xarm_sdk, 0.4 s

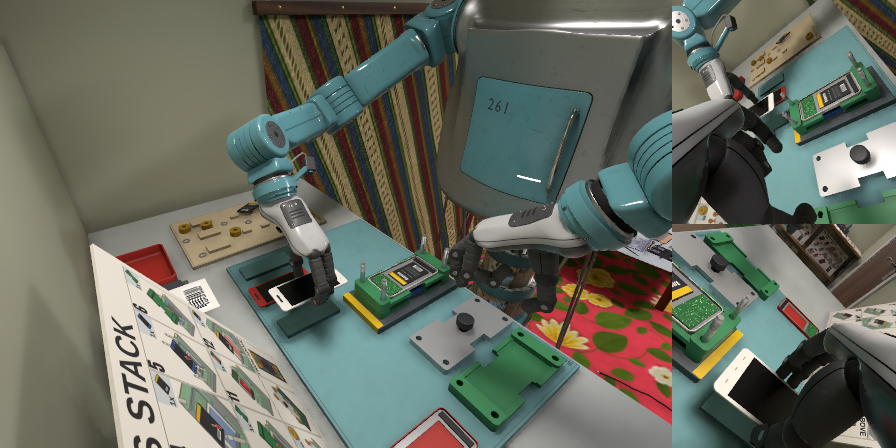R 545 -43 84, 1 1 -100, 1 100 1, 51, tips 15 13 124, 21 79 125, 4 80 125. L 415 172 152, 0 0 -100, -33 94 0, 40, tips 16 -9 116, 15 -85 117, 6 -43 74. Base. Camera 752 322 443, -49 -70 -52, -82 57 0
right.set_servo_cartesian([545.2, -42.7, 83.5, 179.6, 0.3, 179.7])
right.set_gripper_position(451)
right.move_thumb(15.3, 13.4, 124.1)
right.move_index(21.2, 78.9, 125.4)
right.move_middle(4.2, 79.7, 125.2)
left.set_servo_cartesian([414.6, 171.7, 151.6, 179.9, 0.0, -160.5])
left.set_gripper_position(351)
left.move_thumb(15.6, -9.4, 116.2)
left.move_index(15.2, -84.9, 117.2)
left.move_middle(6.3, -43.3, 73.9)
base.move(0.0, 0.0, 0.0)

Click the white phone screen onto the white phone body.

right.set_servo_cartesian([470.0, -21.3, 126.3, 179.5, 0.1, 179.7])
right.set_gripper_position(319)
right.move_thumb(16.0, 22.0, 123.3)
right.move_index(21.0, 74.3, 125.0)
right.move_middle(4.2, 77.8, 125.1)
left.set_servo_cartesian([414.9, 171.6, 151.5, 179.9, 0.0, -160.5])
left.set_gripper_position(353)
left.move_thumb(15.6, -9.3, 116.2)
left.move_index(15.3, -84.3, 116.7)
left.move_middle(6.3, -43.3, 74.1)
